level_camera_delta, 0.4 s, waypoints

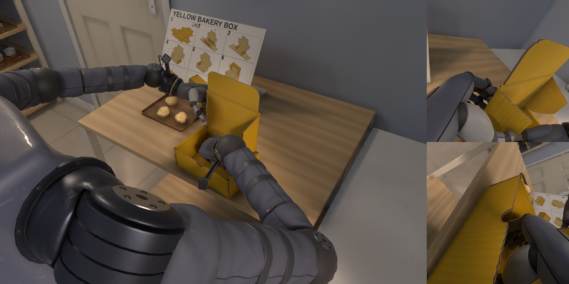R -15 701 697, 28 89 35, -74 -4 68, 51, tips 15 14 124, 21 80 125, 4 80 125, -12 81 121, -27 82 109. L -26 580 784, 43 43 -79, -87 -4 -50, 49, tips 15 -12 124, 21 -75 125, 4 -76 125, -13 -76 122, -27 -78 109. Base. Camera 1500, -3 66 75, 100 5 0

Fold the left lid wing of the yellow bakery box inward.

R500516499496500498507t500500500i505514500m500501500r500500500l500501500 L487503510504511502515t500506499i500490500m500491500r500490500l500491500 B500500500
